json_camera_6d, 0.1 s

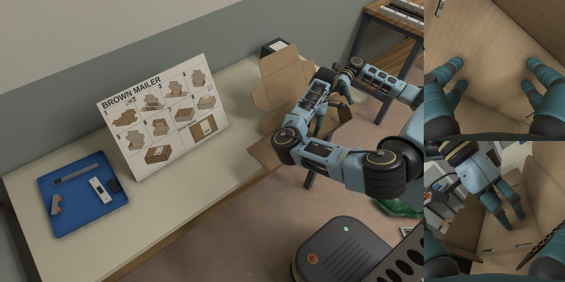R 448 -164 1245, -66 66 -36, -59 -16 79, 112, tips 19 -92 115, 19 100 107, -19 94 113, -19 -93 114. L 394 -70 1247, 1 65 76, -30 73 -62, 82, tips 19 49 131, 19 -49 131, -19 -48 132, -19 49 131. Base. Camera 1720, -2 -66 -75
{"right": {"position": [0.448, -0.164, 1.245], "rotation": [-0.469, -0.730, -0.498, -0.590, -0.161, 0.791], "gripper": 0.112, "thumb": [0.019, -0.092, 0.115], "index": [0.019, 0.100, 0.107], "middle": [-0.019, 0.094, 0.113], "ring": [-0.019, -0.093, 0.114]}, "left": {"position": [0.394, -0.070, 1.247], "rotation": [0.954, 0.219, -0.206, -0.300, 0.728, -0.616], "gripper": 0.082, "thumb": [0.019, 0.049, 0.131], "index": [0.019, -0.049, 0.131], "middle": [-0.019, -0.048, 0.132], "ring": [-0.019, 0.049, 0.131]}, "base": [0.000, 0.000, 0.000]}

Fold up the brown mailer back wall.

{"right": {"position": [0.462, -0.148, 1.249], "rotation": [-0.342, -0.675, -0.654, -0.698, -0.283, 0.658], "gripper": 0.112, "thumb": [0.019, -0.094, 0.112], "index": [0.019, 0.099, 0.108], "middle": [-0.019, 0.094, 0.113], "ring": [-0.019, -0.094, 0.113]}, "left": {"position": [0.394, -0.066, 1.251], "rotation": [0.951, 0.222, -0.216, -0.309, 0.722, -0.619], "gripper": 0.081, "thumb": [0.019, 0.048, 0.132], "index": [0.019, -0.049, 0.132], "middle": [-0.019, -0.050, 0.132], "ring": [-0.019, 0.046, 0.131]}, "base": [0.000, 0.000, 0.000]}
